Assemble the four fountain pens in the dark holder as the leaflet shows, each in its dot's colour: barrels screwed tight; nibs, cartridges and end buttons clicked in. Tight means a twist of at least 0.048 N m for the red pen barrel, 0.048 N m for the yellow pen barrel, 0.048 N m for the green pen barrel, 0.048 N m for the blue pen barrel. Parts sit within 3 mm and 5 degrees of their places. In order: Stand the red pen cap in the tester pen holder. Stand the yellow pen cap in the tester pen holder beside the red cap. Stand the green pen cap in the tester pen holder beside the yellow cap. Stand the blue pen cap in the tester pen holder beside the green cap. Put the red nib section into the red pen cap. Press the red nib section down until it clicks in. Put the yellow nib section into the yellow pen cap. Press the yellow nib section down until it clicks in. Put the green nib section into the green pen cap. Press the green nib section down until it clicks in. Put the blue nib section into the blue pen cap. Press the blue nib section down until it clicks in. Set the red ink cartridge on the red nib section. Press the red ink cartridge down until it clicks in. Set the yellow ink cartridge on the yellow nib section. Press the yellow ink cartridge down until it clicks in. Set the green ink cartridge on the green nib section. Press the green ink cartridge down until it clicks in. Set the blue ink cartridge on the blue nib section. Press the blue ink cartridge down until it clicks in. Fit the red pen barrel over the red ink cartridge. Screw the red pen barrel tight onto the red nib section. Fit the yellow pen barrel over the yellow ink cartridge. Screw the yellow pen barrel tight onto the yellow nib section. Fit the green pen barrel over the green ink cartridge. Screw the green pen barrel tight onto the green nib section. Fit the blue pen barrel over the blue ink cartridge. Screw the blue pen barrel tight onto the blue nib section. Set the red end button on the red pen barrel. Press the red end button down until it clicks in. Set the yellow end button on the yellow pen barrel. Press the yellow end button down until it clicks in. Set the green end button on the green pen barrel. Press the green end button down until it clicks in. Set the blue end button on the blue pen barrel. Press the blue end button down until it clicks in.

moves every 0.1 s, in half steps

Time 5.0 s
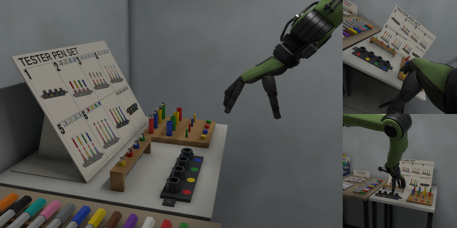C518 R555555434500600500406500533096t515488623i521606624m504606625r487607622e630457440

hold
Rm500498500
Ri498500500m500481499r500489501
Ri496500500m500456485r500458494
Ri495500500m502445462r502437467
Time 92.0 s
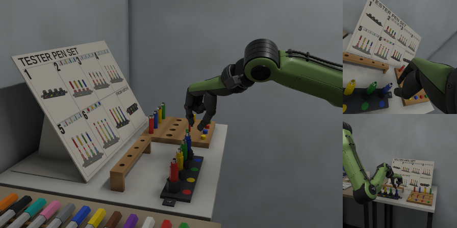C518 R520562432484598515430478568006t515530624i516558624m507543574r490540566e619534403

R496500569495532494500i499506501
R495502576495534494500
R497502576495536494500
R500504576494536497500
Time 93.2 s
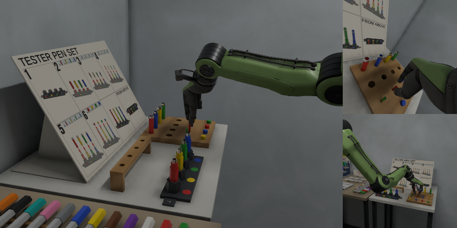C518 R520574471499600506478494597008t515530624i515563625m507543574r490540566e594530414

R501532501499496499500
R501526499500494500500
R500514500
hold
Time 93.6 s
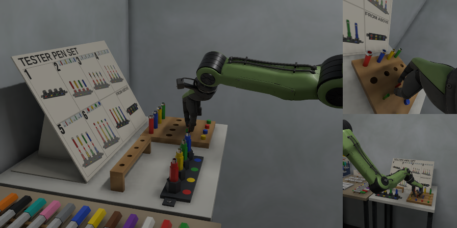C518 R520579471499600505476495597008t515530624i515563625m507543574r490540566e595531413

hold
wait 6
R501498499t500505500i500495500
hold
Rt500505500i501495500
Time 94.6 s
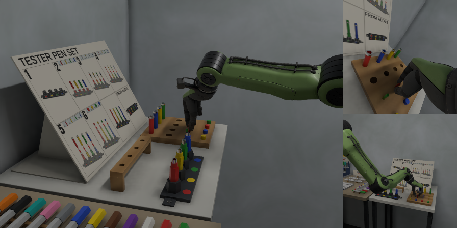C518 R520579471499600505476494597002t515534624i516559626m507543574r490540566e595531413

Rt500504500i501495500
R499498499t500504500i501495500
Rt500504500i500495500
Rt500502499i500497499
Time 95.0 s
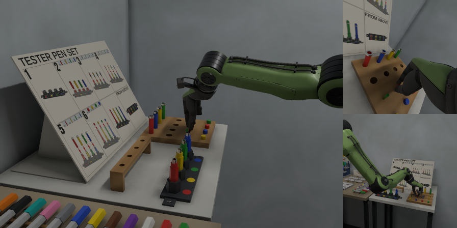C518 R520578471499600505476494597000t515537625i516556626m507543574r490540566e595531413

R500500500t501506498i501493497m500500498r500500498
Rt501507497i501493497m500500497r500500497
Rt501509498i501492498m500500497r500500497
Rt501508498m500500497r500500497
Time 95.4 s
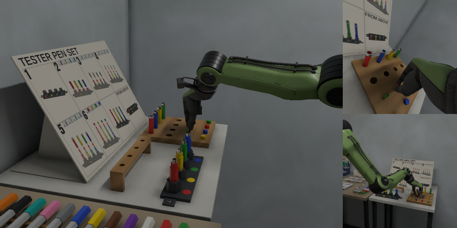C518 R520578471499600505476494597000t515538624i516555626m507544571r490540563e595531413

Ri501492497m500500497r500500497
R500498500m500500497r500500497
R500490500500504500500
R501478499500506500500m500500497r500501498
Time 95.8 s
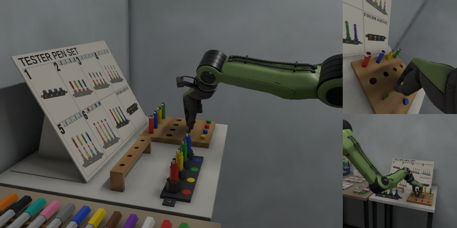C518 R520577471499600505477495597000t515538624i516555626m507544568r490540559e595531413

R500464497500508500500
R497454491500510500500
R495444472500504500500m500501498r500501499
R492440447500496500500
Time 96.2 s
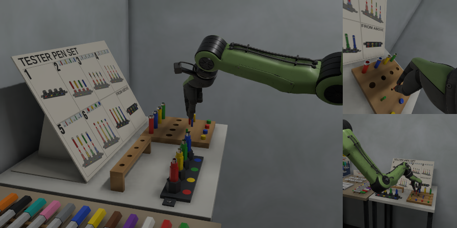C518 R519567467499600506481494598000t515538624i516555626m507544565r490542558e594530415

R488446423499484499500
R485458407499474499500
R485474402499468499500
R485482405500466500500
